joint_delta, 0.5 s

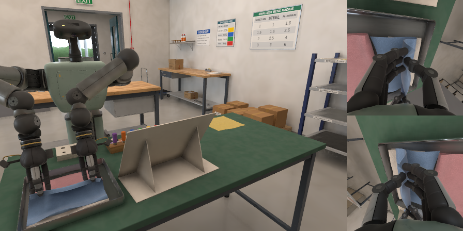R joints 110 29 -123 96 -51 -7 -32, 664 -151 81, 42 7 -90, -89 -12 -43, 0, tips 0 -7 144, 23 3 145, 0 11 147, -23 4 145. L joints 112 2 -125 88 -58 -3 3, 640 15 77, 43 6 -90, 89 12 43, 0, tips 0 6 143, 23 -3 145, 0 -11 147, -23 -4 144. Torso joints 685. Base. Camera 1400 30 537, -88 37 -30, 38 92 0

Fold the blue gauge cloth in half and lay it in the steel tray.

R478516490539516450509501t500507497i500500500m500493497r500500500 L477499496530504460529501t500495498i500500500m500507498r500500500 B500500500
